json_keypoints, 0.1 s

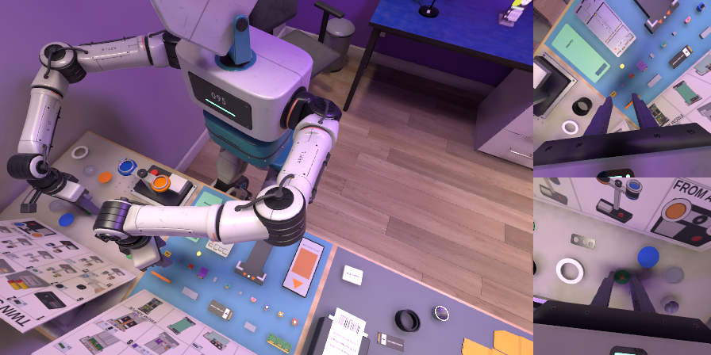R 550 -276 12, 0 0 -100, 31 -95 0, 35. L 510 71 106, -1 0 -100, 46 89 0, 46. Base. Camera 495 387 826, -41 -27 -87, -58 81 2
{"right": {"points": [550.1, -276.3, 132.2, 541.9, -250.1, 12.2, 558.6, -302.4, 12.2]}, "left": {"points": [510.5, 71.1, 226.3, 525.0, 100.6, 106.3, 494.7, 42.3, 106.3]}, "base": [0.0, 0.0, 0.000]}

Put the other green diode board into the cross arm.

{"right": {"points": [546.2, -275.0, 149.2, 538.5, -250.3, 29.2, 554.3, -299.4, 29.2]}, "left": {"points": [518.5, 52.5, 220.4, 542.6, 77.0, 100.4, 494.1, 28.4, 100.4]}}
